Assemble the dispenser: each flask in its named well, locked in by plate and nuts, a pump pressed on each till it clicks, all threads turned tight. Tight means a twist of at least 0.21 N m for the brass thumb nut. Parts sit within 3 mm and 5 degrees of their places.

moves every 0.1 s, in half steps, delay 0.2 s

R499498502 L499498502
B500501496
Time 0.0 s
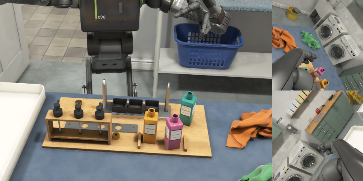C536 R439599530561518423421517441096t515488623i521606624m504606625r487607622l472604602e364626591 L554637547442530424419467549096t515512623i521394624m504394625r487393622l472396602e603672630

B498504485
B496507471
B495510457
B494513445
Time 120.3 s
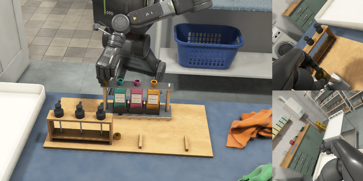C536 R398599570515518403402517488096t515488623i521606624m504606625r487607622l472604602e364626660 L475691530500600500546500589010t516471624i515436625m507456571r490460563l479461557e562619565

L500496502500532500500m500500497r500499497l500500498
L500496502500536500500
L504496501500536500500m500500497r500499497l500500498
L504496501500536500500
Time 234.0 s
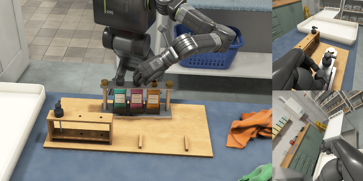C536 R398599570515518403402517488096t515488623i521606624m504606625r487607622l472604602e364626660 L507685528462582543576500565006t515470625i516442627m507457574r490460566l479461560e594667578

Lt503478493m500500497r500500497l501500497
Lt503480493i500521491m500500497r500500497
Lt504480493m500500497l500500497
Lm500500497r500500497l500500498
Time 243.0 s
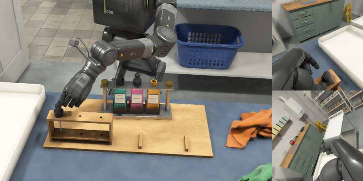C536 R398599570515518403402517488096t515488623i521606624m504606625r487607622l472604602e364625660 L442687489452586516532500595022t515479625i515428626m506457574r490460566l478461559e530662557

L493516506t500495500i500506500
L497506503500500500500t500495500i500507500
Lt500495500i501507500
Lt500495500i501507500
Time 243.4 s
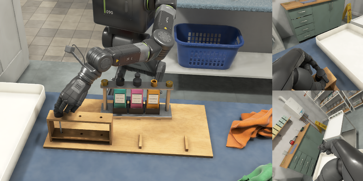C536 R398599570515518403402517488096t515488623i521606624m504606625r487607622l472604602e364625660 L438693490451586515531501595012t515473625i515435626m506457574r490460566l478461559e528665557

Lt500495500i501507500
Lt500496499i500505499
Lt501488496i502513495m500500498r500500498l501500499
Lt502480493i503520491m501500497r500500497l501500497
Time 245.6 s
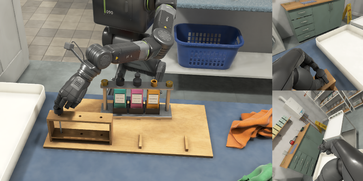C536 R398599570515518403402517488096t515488623i521606624m504606625r487607622l472604602e364625660 L438688490451586515531501595004t515468624i516443625m507455563r490458556l478459551e528663557

L505406503e485440498
L505414505
L521428511
L549440523
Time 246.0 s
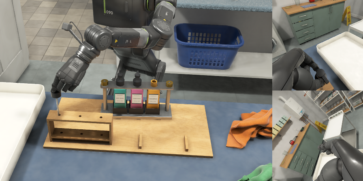C536 R398599570515518403402517488096t515488623i521606624m504606625r487607622l472604602e364626660 L438670490451586515531501595004t515468624i516443625m507455563r489457556l478458551e526652557

L579454534
L597464542502502500500
L607472548
L610478551e612510509
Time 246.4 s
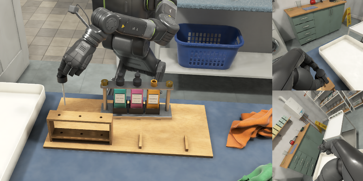C536 R398599570515518403402517488096t515488623i521606624m504606625r487607622l472604602e364626660 L446657494451586515531501595004t515468624i516443625m507455563r489457556l478458551e534648556

L608482552
L607484550502502500500
L607486550
L608490552t504478492
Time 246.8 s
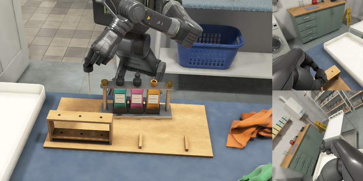C536 R398599570515518403402517488096t515488623i521606624m504606625r487607622l472604602e364626660 L470652504451586515531501595004t515468624i516443625m507455563r489457556l478458551e562651558

L608490552502504500500
L608492552
L607494550
L607498550502502500500e590498564
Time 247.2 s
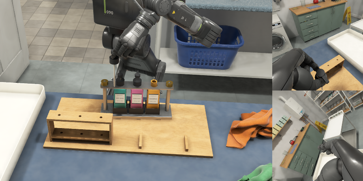C536 R398599570515518403402517488096t515488623i521606624m504606625r487607622l472604602e364626660 L489651513451586516532500595004t515468624i516443625m507455563r489457556l478458551e577653564

L605500550
L600506547502502500500
L580510540
L556514527
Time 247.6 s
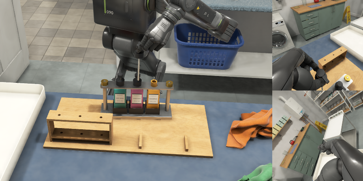C536 R398599569515518403402517488096t515488623i521606624m504606625r487607622l472604602e364626660 L511650522451586517533500594004t515468624i516443625m507455563r489457556l478458551e595653576

L529512516
L510506506
hold
hold
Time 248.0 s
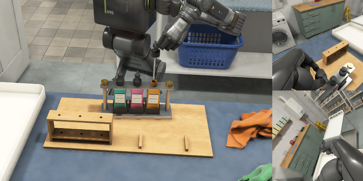C536 R399599570515518403402517488096t515488623i521606624m504606625r487607622l472604602e364626660 L524653528451586518533499594004t515468624i516443625m507455563r489457556l478458551e605653587

hold
hold
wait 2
L496500501
hold
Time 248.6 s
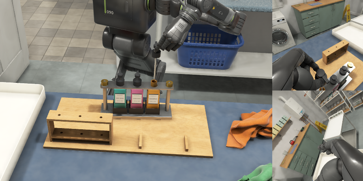C536 R399599570515518403402517488096t515488623i521606624m504606625r487607622l472604602e364626660 L524653528452586518533499594004t515468624i516443625m507455563r489457556l478458551e606653588

hold
hold
L499504502500502500500
L500516502500504500500
L500536502
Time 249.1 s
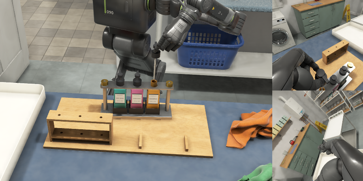C536 R399599570515518403402517488096t515488623i521606624m504606625r487607622l472604602e364626660 L524654528452586518533499594004t515468624i516443625m507455563r489457556l478458551e606653588

L500552502
L500566502
L499572502
L498574500
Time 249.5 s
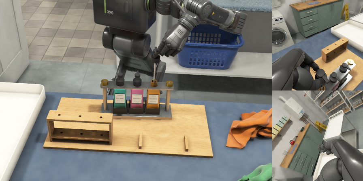C536 R399599570515518403402517488096t515488623i521606624m504606625r487607622l472604602e364626660 L524662528452586519535499594004t515468624i516443625m507455563r489457556l478458551e609653592

L498568500
L498552500
L500534502
L500516502
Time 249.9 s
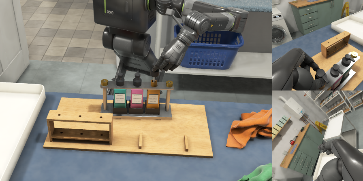C536 R399599570515518403402517488096t515488623i521606624m504606625r487607622l472604602e364626660 L524677528452586519535499594004t515468624i516443625m507455563r489457556l478458551e611653595

hold
hold
hold
L496502501500502500500
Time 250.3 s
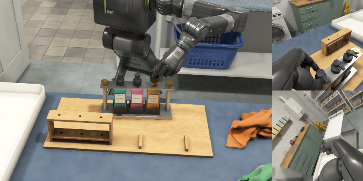C536 R399599570515518403402517488096t515488623i521606624m504606625r487607622l472604602e364626660 L524680528452586519535499594004t515468624i516443625m507455563r489457556l478458551e611653596

L496508499500504500500
L498516499
L498520500
L499520502
L499518502
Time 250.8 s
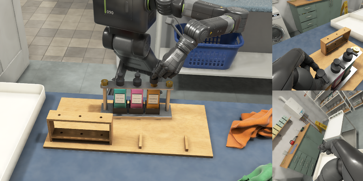C536 R399599570515518403402517488096t515488623i521606624m504606625r487607622l472604602e364626660 L524683528452586520537499593004t515468624i516443625m507455563r489457556l478458551e611654596

L499516502
L499518502
L499524502t504477492i503519492
L498528500
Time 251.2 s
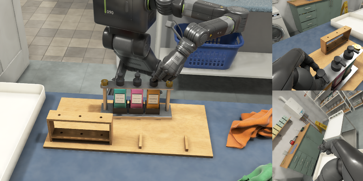C536 R399599570515518403402517488096t515488623i521606624m504606625r487607622l472604602e364626660 L524685528452585519537500593004t516468624i516444625m507455563r489457556l478458551e611654596

L498528500t502478492i504521491
hold
L498522500
L498516500
L499510502
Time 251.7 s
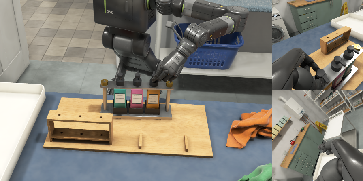C536 R399599571515517403402517488096t515488623i521606624m504606625r487607622l472604602e364626660 L524686528451585519537501593004t516468624i516444625m507455563r489457556l478458551e611654597

L499506502
hold
hold
hold
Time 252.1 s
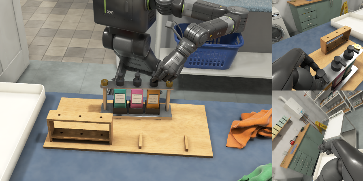C536 R399599570515518403402517488096t515488623i521606624m504606625r487607622l472604602e364626660 L524686528452585519537500593004t516468624i516444625m507455563r489457556l478458551e611654596

L499504502t501489497i502511496
Lt500501500i500501500
L497502503i500499500
Lt500501500i500498500
L499500502t500501500i499497500
L500496502t500502500i499497500
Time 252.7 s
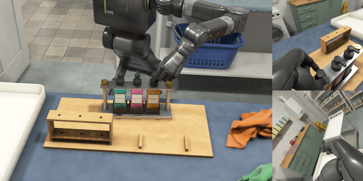C536 R399599570515518403402517488096t515488623i521606624m504606625r487607622l472604602e364626660 L524686528452586519537499593007t515470625i516443625m507455563r489457556l478458551e611654596

L506486499t500508500i499488500m500502503r500502504l501501503
L515472494t500512500i499481500m500501503l500501503
L531452490t500516500i500480500m500501508r500502507l501502506
L547442490t500517500i500482500m500501507r500500504
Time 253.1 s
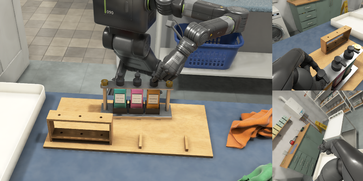C536 R399599570515518403402517488096t515488623i521606624m504606625r487607622l472604602e364626660 L525684528452586520537499593014t515475625i515435625m507456564r490458558l478459552e611653596

L566436492t500518500i500484500m500500507r500500504l500500503
L580440497t500511500l500500502
L584444500m500500502r500500502
L581452501r500500502
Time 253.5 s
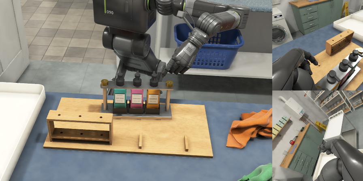C536 R399599570515518403402517488096t515488623i521606624m504606625r487607622l472604602e364626660 L536673525452586520537499593046t515495625i515411625m507457572r490459563l478460557e613651599

L562462501l501500501
L542474502r500501501l501500501
L517488502
Lm500500501
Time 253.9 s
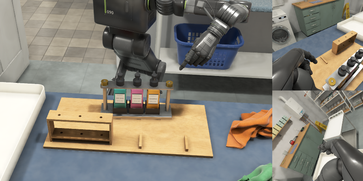C536 R399599570515518403402517488096t515488623i521606624m504606625r487607622l472604602e364626660 L551664525452585520537499593051t515498625i515408625m507457574r490459565l478461559e615648605

hold
L496498501
hold
hold
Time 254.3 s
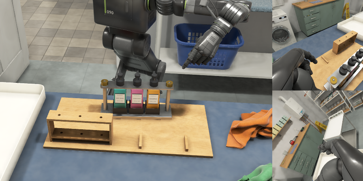C536 R399599570515518403402517488096t515488623i521606624m504606625r487607622l472604602e364626660 L552663525452586520537499593051t515498625i515408625m507457574r490460566l479461559e616647605

hold
hold
hold
hold
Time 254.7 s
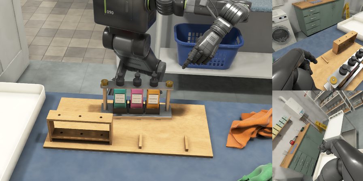C536 R399599570515518403402517488096t515488623i521606624m504606625r487607622l472604602e364626660 L552663525452586520537499593051t515498625i515408625m507457575r490460566l479461559e616648605

hold
hold
hold
hold
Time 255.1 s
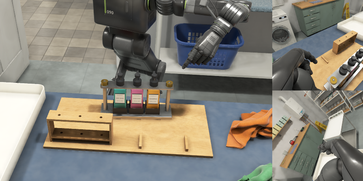C536 R399599570515518403402517488096t515488623i521606624m504606625r487607622l472604602e364626660 L552663525452586520537499593051t515498625i515408625m507457575r490460566l479461559e616648605

done
